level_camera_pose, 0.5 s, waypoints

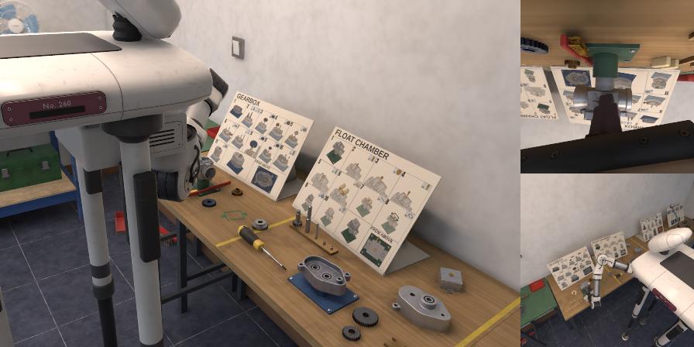R -197 671 1423, 81 32 49, -58 26 78, 0. Base. Camera 753, 2 43 90, 100 -6 0
R451668606581532549442526578000 B500500500

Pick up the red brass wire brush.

R456668601581532549442525578000
